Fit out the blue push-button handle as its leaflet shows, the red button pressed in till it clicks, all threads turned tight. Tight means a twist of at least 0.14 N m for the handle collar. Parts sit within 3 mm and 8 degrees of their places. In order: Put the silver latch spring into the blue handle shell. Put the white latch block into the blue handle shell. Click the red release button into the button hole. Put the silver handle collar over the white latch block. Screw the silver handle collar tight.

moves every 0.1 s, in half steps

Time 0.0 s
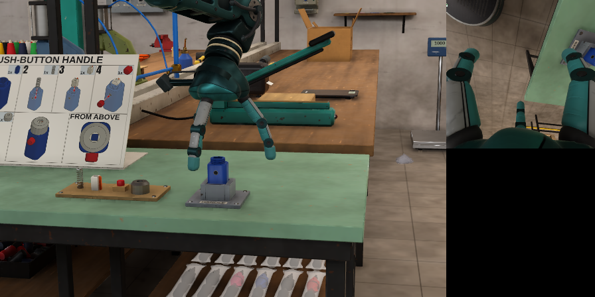C512 R496565551500600500550500586148t500416653i573542653m427542653e466483519

hold
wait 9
B504500503
B515500512
B531501524
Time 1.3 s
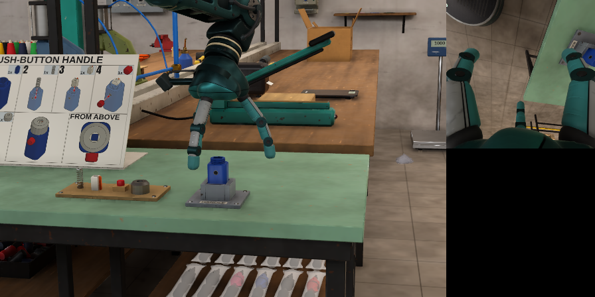C512 R496565553500600500549500587148t500416653i573542653m427542653e466483522

R501504508 B545501536
B555502543
B561503547
R499502504 B562503549
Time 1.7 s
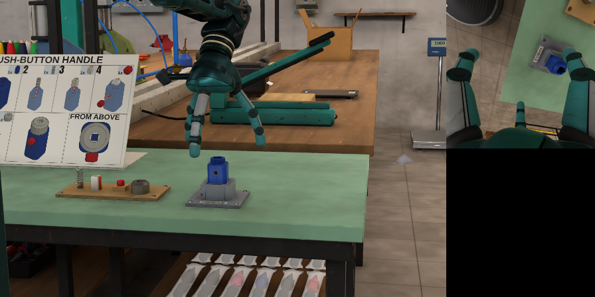C512 R493566582500600500539500592148t500416653i573542653m427542653e467483546

B558502545
B549502538
B538501529
B523501518
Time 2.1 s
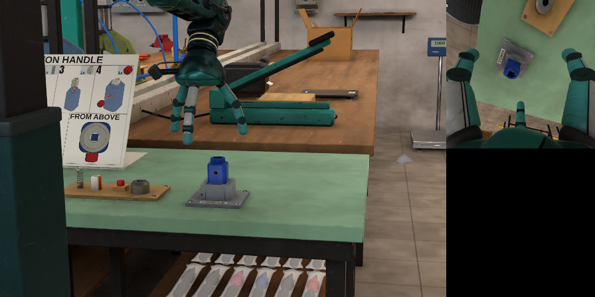C512 R486566609500600500528500596148t500416653i573542653m427542653e465483571

R503496493
hold
hold
hold
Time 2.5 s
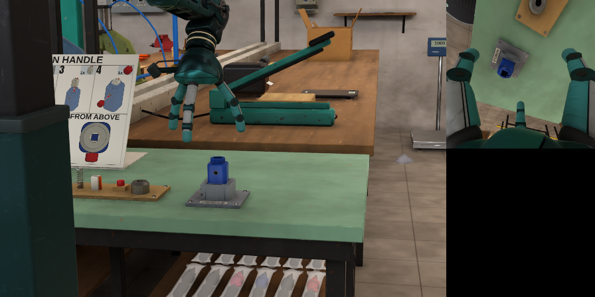C512 R486565611500600500527500596148t500416653i573542653m427542653e464483573

hold
hold
R496502509500484502500t500504500i496498500m504498500
R488500510502466502500t500510500i492495500m508495500
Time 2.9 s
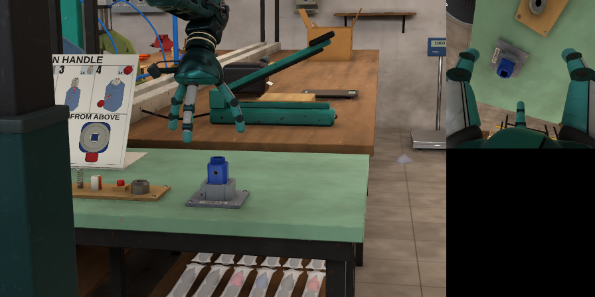C512 R486566612499600500524500597148t500417653i572541653m428541653e464483573

R476500513503446504500t500512500i490494500m510494500
R468502512501430504500t500510500i491495500m509495500
R460504514497422505500t500507500i491495500m509495500
R452506507493418505500t500505500i491495500m509495500
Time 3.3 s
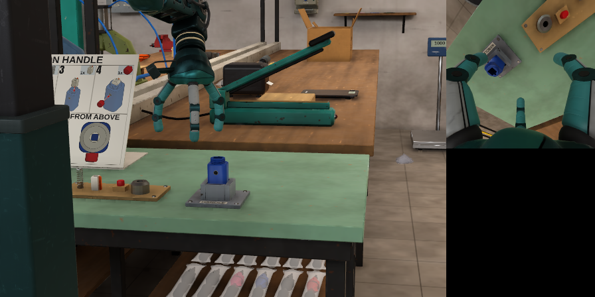C512 R480566614496600500478500598122t500430653i560535653m440535653e457487573

R445502500489418504500t500505500i491495500m509495500
R437500492489418504500t500506500i491495500m509495500
R422500486490420502500t500507500i490494500m510494500
R407502483496418501500t500508500i490494500m510494500
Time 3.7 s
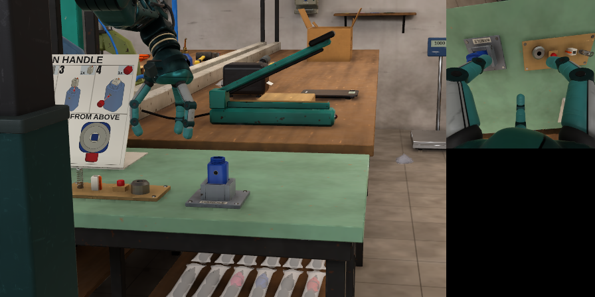C512 R467566613496599490428505570100t500438653i549528653m451528653e445496568

R397502483504418501500t500508500i490494500m510494500
R395502483511420502500t500508500i496498500m504498500
R408502485515430503500t500508499i496497499m504497499
R425502490513440504500t500508499i497498498m503498498
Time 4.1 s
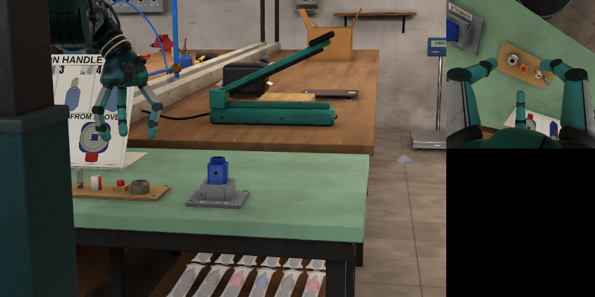C512 R447567610501600495402502521081t500448653i540523653m460523653e432509551

R448502496511456502500t500501500i498499500m502499500
R467502498507472503500t500508499i488493497m512493497
R484502499502486502500t500502501i499500500m501500500
Rt500505499
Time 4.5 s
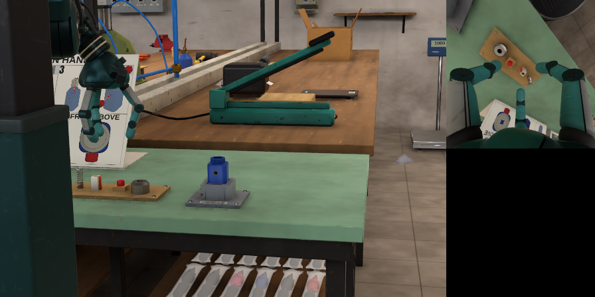C512 R439567610500600500400500498064t500455652i533519651m467519651e429513544

hold
hold
hold
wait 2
R500504500
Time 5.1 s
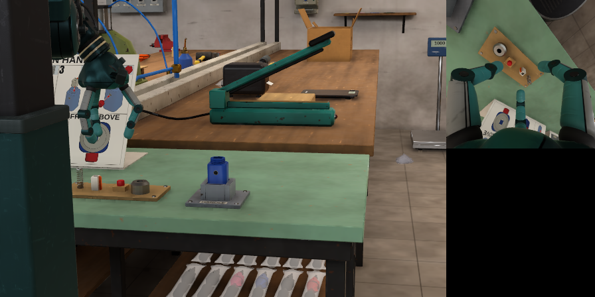C512 R439567610500600499400500498070t500457651i537521652m463521652e429513544

R500516500e500518498
R500534500e500536498
R500548498e500548498
R500552500e500546498
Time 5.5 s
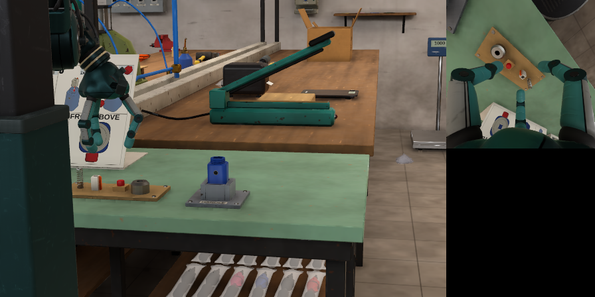C512 R439573610500600500400500498070t500457651i537521652m463521652e429519544

R500548500e500544498
R500536500e500544500
R500516500
hold
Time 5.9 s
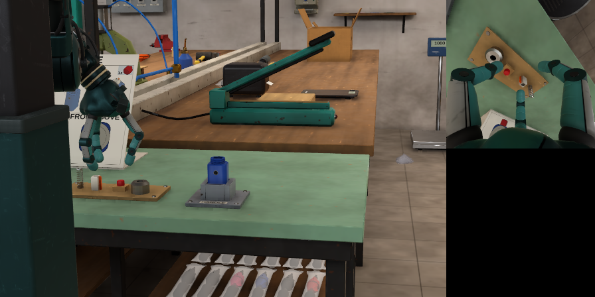C512 R439581609500600499400500498070t500457651i537521652m463521652e429527544

hold
hold
hold
R486502511500490500500t500502497i499499497m501499497
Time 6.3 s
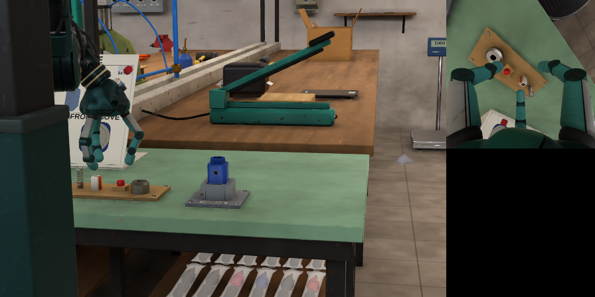C512 R439580610500600499400500498070t500457651i537521651m463521651e429526544

R470502524500478500500t500506492i494496490m506496490
R452502538502466500500t500511487i490494485m510494485
R442504548502458500500t500511489i491495489m509495489
R441504546500458500500t500509493i491495494m509495494
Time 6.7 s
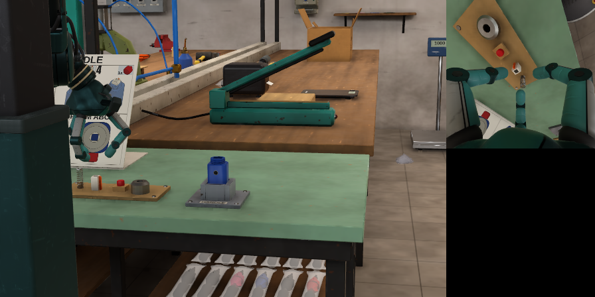C512 R429581618500600500404500473045t500469638i527515637m473515637e426524548

R449502540500462502500i491495498m509495498
R463502529502474502500i495497499m505497499
R475502519502482502500t500502500i496498500m504498500
Rt500505500i498499500m502499500
